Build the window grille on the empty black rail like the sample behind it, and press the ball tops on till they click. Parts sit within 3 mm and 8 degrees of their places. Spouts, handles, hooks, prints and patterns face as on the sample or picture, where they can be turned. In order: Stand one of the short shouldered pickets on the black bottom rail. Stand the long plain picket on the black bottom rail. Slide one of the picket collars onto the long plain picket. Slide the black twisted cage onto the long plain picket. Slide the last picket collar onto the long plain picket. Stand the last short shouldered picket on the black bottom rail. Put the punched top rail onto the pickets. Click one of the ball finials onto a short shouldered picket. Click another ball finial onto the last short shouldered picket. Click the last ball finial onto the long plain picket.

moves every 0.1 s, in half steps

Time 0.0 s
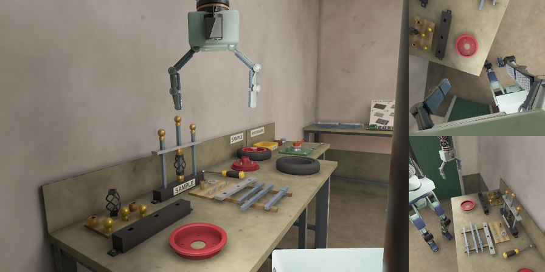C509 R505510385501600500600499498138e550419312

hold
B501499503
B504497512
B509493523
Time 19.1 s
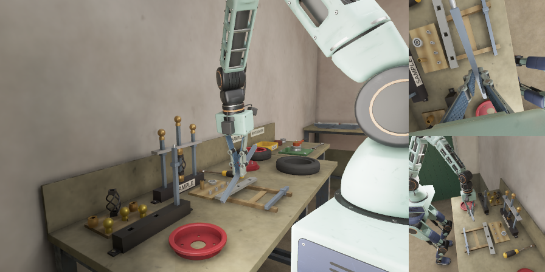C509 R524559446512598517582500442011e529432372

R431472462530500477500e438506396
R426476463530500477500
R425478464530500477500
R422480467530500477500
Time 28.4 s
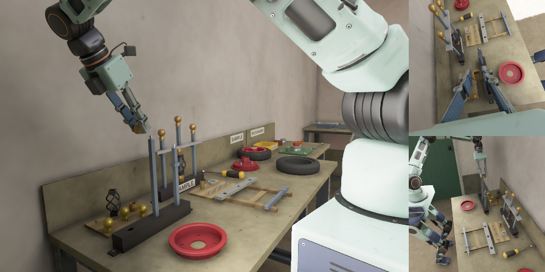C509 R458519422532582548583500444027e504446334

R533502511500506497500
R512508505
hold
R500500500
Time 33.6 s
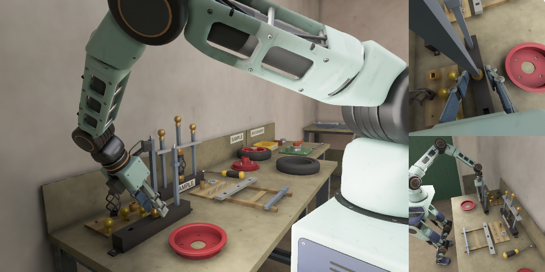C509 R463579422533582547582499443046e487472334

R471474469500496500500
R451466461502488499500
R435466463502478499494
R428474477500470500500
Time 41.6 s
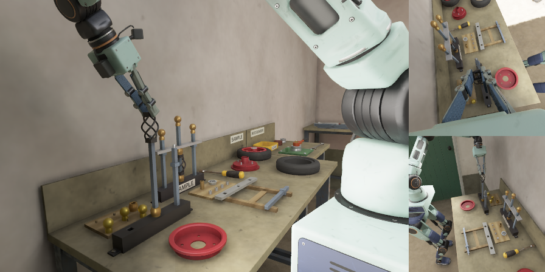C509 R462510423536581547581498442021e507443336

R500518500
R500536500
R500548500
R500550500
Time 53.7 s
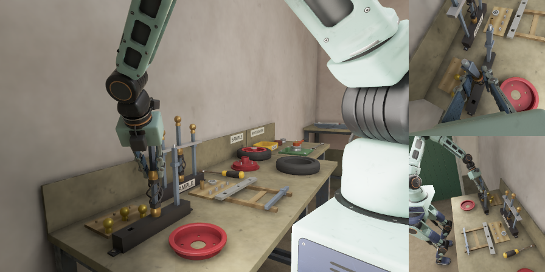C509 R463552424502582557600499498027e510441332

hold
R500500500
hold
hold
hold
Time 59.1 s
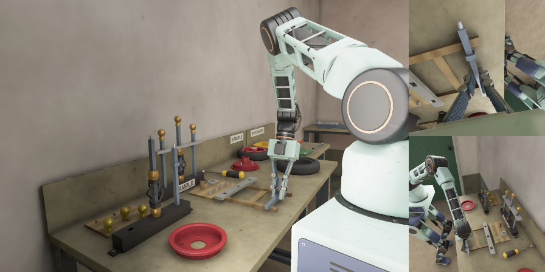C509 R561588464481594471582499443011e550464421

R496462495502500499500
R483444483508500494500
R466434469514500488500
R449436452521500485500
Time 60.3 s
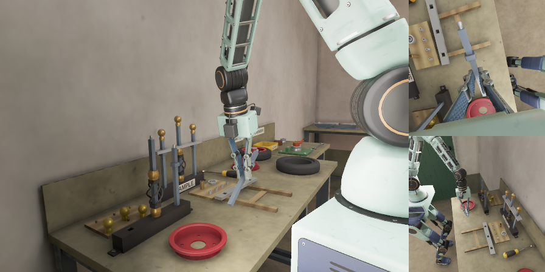C509 R525559435516597520582498443011e530428361

R406480454528500481500e444518409
R403484457530500480500e427536402
R404486458530500480500e423552400
R404488458530500480500
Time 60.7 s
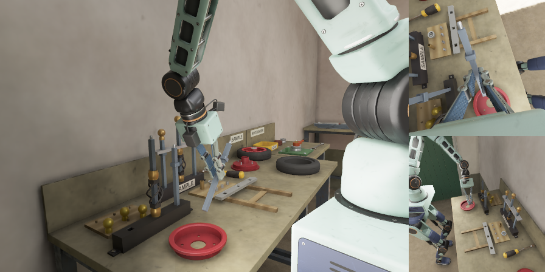C509 R504555426530586541582499443011e515435340

R404490458530500480500
R404492461527500480500
R401494461527500480500
R402494462528498481500
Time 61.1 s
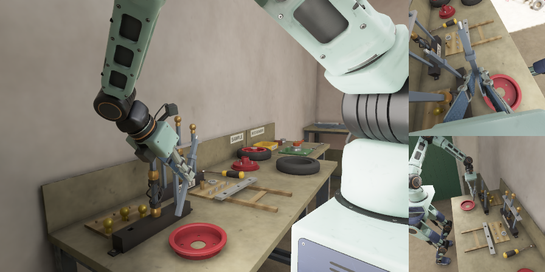C509 R483554417543569558581498442011e500454322

R402492462530498480500
R402492462530500480500
R404494464529500481500
R412496467525498484500
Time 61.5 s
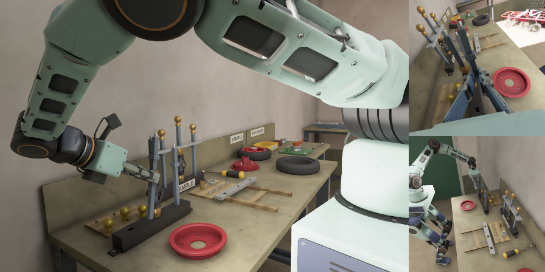C509 R461552408552547571581499442011e489477315

R423500471521498485500
R449508480515498490500
R474516491509500495500
R492510499
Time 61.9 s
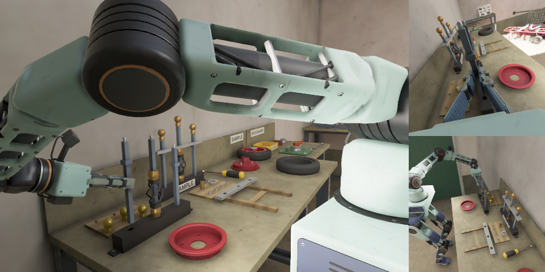C509 R449555403555533577582499442011e484493317

hold
hold
hold
R500498500
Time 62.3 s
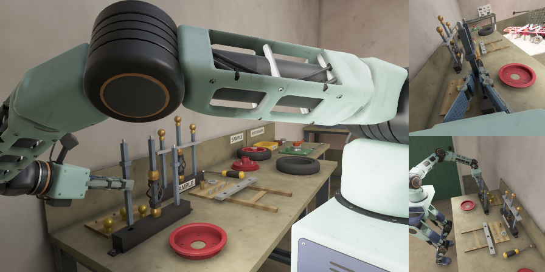C509 R449555404555534577582499442011e484494317

hold
R500504500
R500514500
R500518500
R500518500
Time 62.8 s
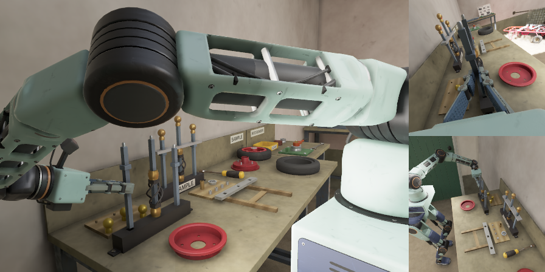C509 R449558404555533577581499442011e483496318

R500522500
R502530499
R500532500
R500526500
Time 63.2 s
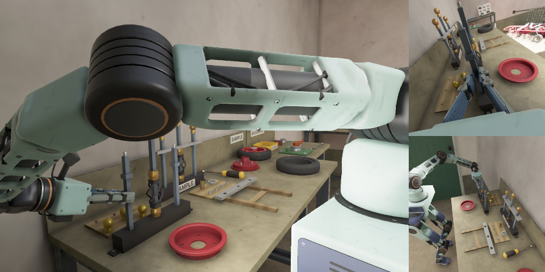C509 R449564404555534577581499442011e483500318

R500516500
R500506500
hold
hold
R500502500500500500518
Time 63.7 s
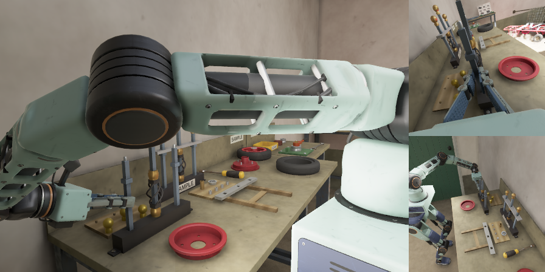C509 R449566404555533577581499442011e482501319

hold
hold
hold
hold
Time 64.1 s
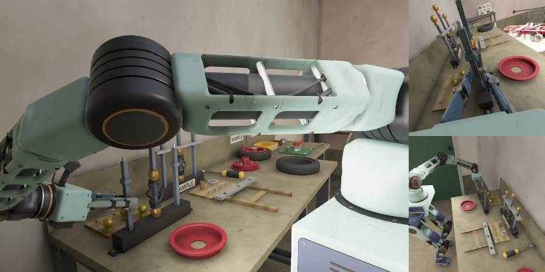C509 R449567404555533577581499442029e482502319

hold
R495496491
R485492479
R473486460
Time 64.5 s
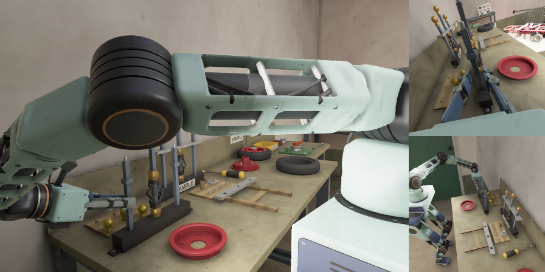C509 R448566401555534577581499442029e482502319

R464480439
R489480431497500503515
R540490439492500506500
R584498450488502510500
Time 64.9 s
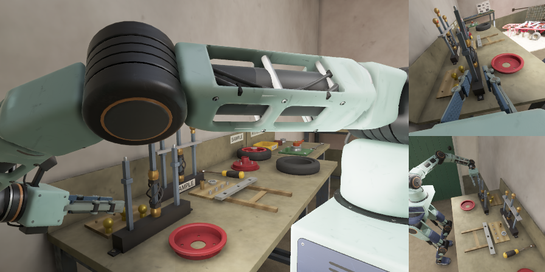C509 R447562388554537576582500442038e485497312

R601502459487502509500
R601506480487502509500
R600508507483502511500
R596510536482502513500
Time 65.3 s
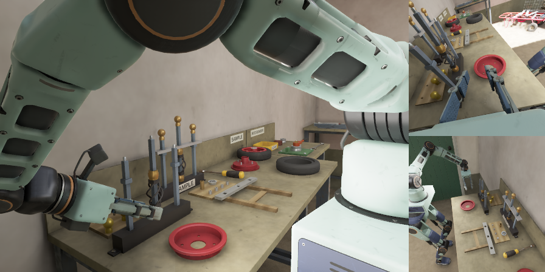C509 R469563384551549571581500442044e497477300

R586512561483502511500
R575512576483502511500
R567512585483502511500
R561512587485502510500
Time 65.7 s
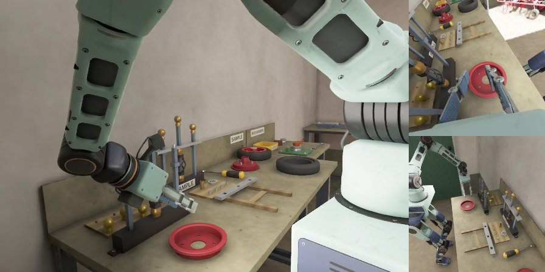C509 R486566400546562564581500441044e499464307

R557512588485502510500
R554510591486502512500
R552510592486500512500
R551512594486500512500
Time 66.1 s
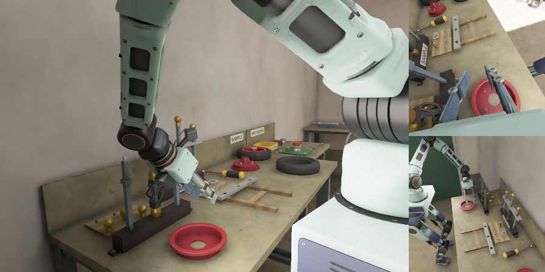C509 R498568419542572555580500440044e498456324

R548512596488500510500
R545512596488502510500
R543512594487502509500
R543510597488500510500
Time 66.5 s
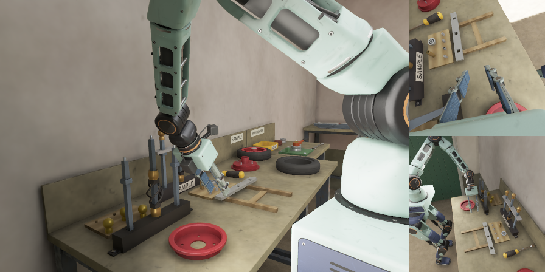C509 R508571440537580547579499439044e499451348

R543510597488500510500
R542510596486500512500
R540512597486500512500
R542512598488500510500
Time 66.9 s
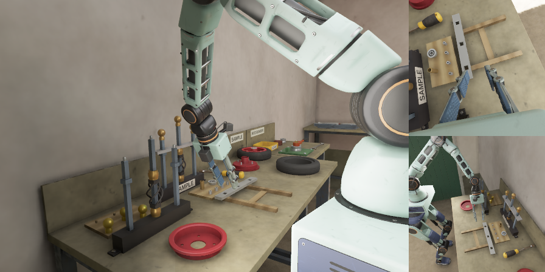C509 R518574462531588537579499439044e507449374

R540510597488500510500
R538510594489500509500
R536510585491502511500
R530508569492502509500
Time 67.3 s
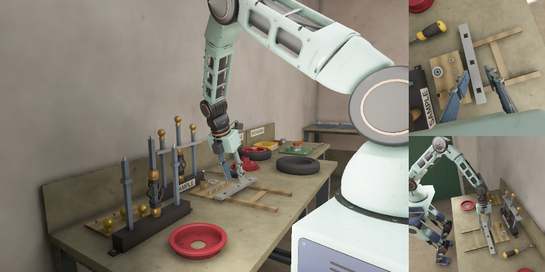C509 R526577482525593529578499438044e519453396

R521504550494500505500
R512502529
R503502510
hold
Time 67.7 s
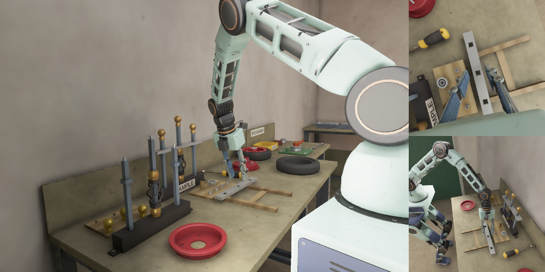C509 R529578489522594526578498438044e524456403

hold
hold
R500514500
R500528500
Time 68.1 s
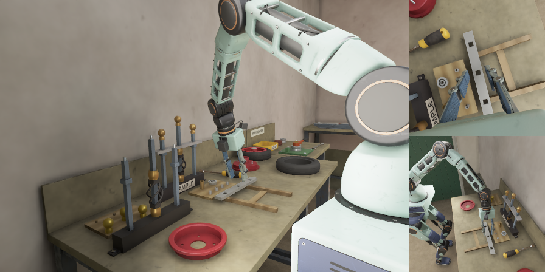C509 R529579489522594526578499438044e524457403

R499536498
R499536498
R500532500
R500526500
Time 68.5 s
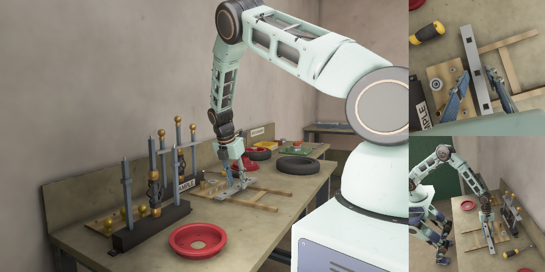C509 R529586489522594526578499438044e522461405

R500514500
R500504500
hold
R500500500500500500460
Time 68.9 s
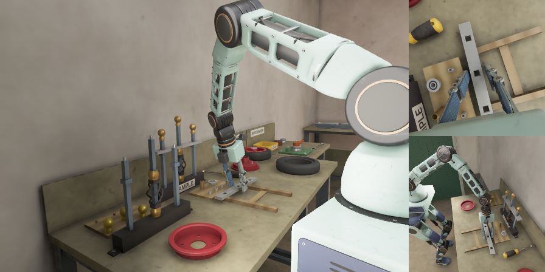C509 R529588489522594526578499438044e522462406

R500500500500500500460
R500500500500500500460
R500500500500500500462
hold
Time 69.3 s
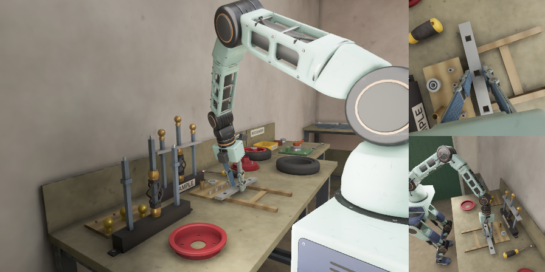C509 R529588489522594526578499438030e522462406

hold
hold
hold
hold
hold
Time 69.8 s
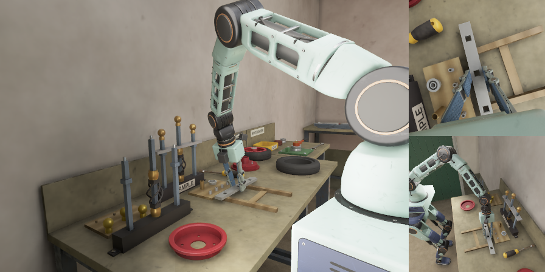C509 R529588489522594526578499438029e522462406

R500482500
R497462497
R488440486
R477426470
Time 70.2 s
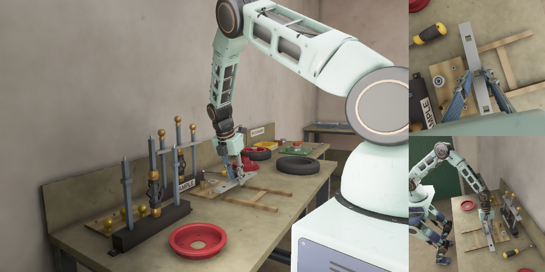C509 R527579487522594526578499438029e522458403

R464422455
R457428440500498500500e501444439
R453432435
R451432434
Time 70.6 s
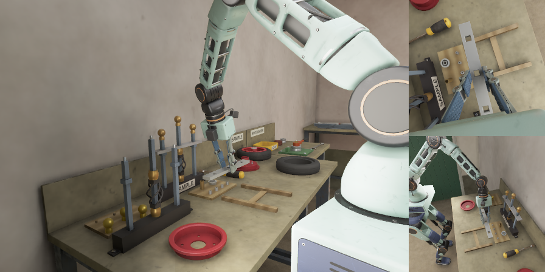C509 R517564474522594527579499439029e522445389

R451434434
R453434435499498498500
R453432435
R453432435
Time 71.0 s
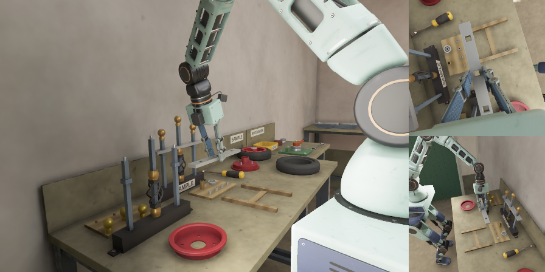C509 R507549460522594527580499439029e523436375

R453432435500498500500
R450432435
R450434435
R448436436
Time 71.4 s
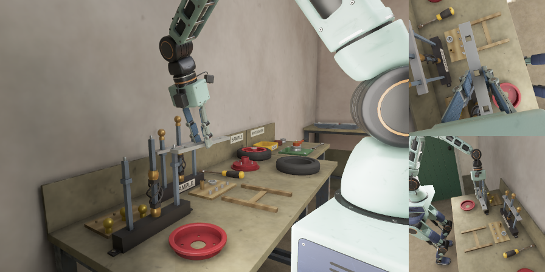C509 R496535446522594528580499440029e528430364

R446436436500498500500
R446436436
R444438437
R438440440500498500500
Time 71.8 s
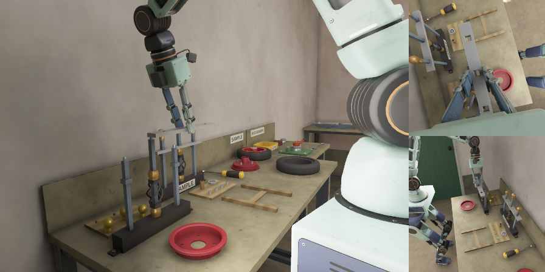C509 R484521432522593528580499441029e531427356

R431450443
R425462448499498498500
R423492471
R430520491500498500500
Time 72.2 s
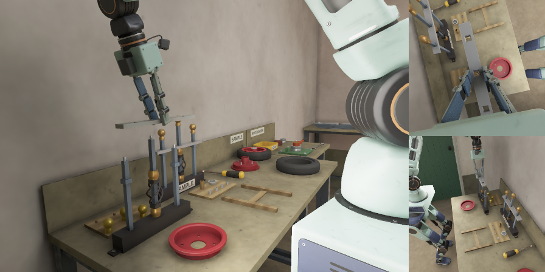C509 R467517423522593528581498442029e524430354

R452532502
R476526502
R493512501
hold
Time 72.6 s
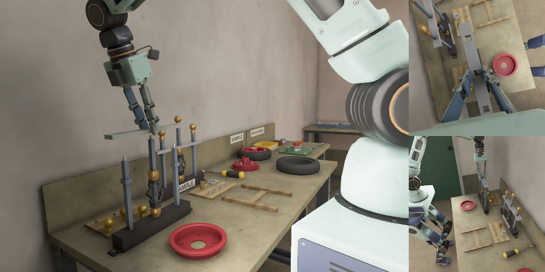C509 R462522423522593528581498442029e518434355

hold
hold
R500498500
R500502500
R499506498
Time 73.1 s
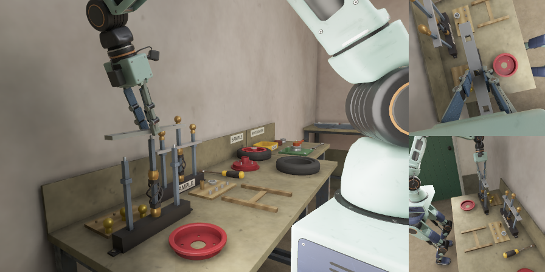C509 R462523423522594528581499442029e518434355

R500506497
R502506499
R502508499
R500508500
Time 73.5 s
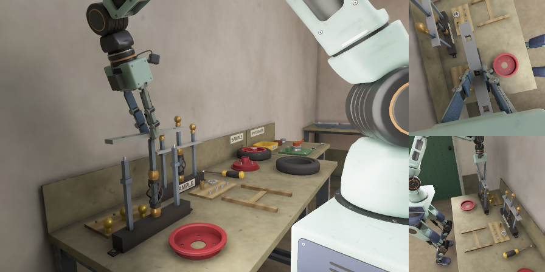C509 R462525423522594528581498442029e518435355

R500508500
R500508500
R502508499
R500506497
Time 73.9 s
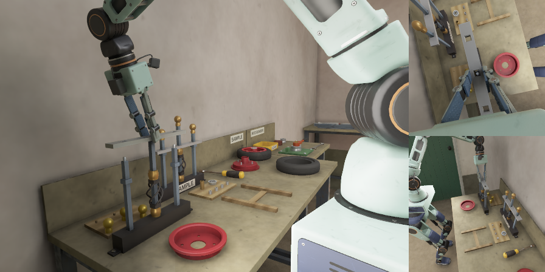C509 R462527423522594528581498442029e517435355

R499506498
R500506500
R500504500
hold
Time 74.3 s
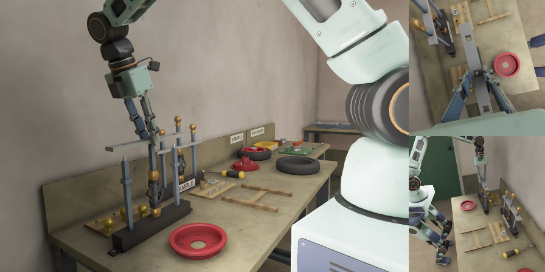C509 R462529423522594528581498442029e516435355

hold
R502496499
R502498499
R502510499
R500522500
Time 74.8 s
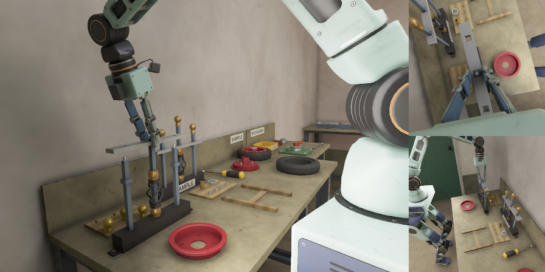C509 R463531423522594528581498442029e516436355

R500524500
R500520500
R502516499
R500514500
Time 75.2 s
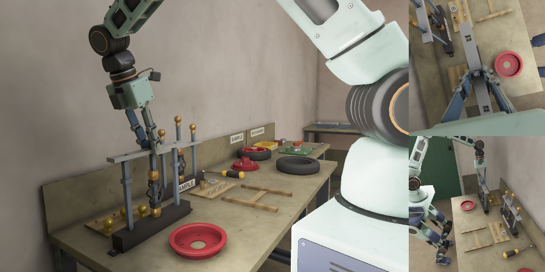C509 R463536423522594528581499442029e514437355

R499516498
R500518497
R502526499
R500532500
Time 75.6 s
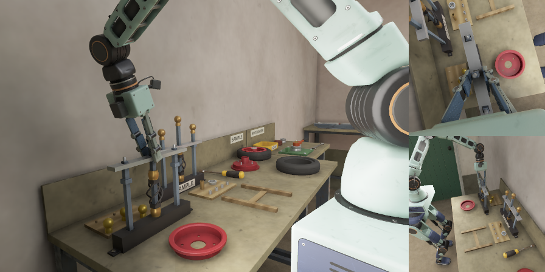C509 R463542423522594528581498442029e513438356

R500532500
R500528500
R500518500
R500510500
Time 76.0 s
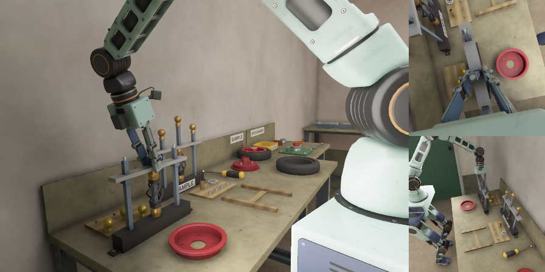C509 R462548423522594528581498442029e510440356

R502504499
hold
hold
R500500500500500500500
R500498500
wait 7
R500496500500500500516
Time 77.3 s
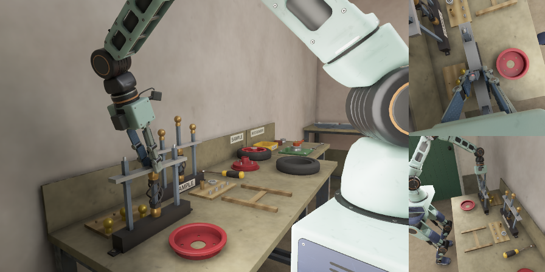C509 R463548423521594528581499442029e510440356

R500500500
hold
hold
hold
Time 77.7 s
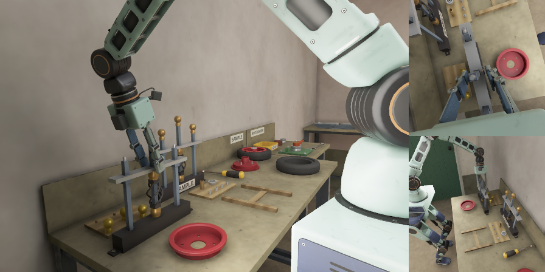C509 R462548423521594528581499442046e510441356

R499492496
R496478493
R491456487
R486434480
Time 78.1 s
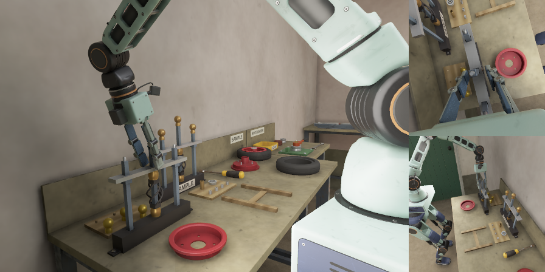C509 R462543421521594528581499442046e512439355

R476420481500502500500
R467416486500504500500
R456454503500510500500
R447514524500518500500
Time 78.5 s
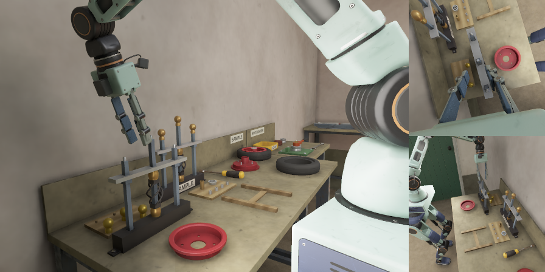C509 R455527419522594528579500439046e512439354

R447564537499524498500
R455586536499524498500
R463590531500522500500
R468592527501522502500
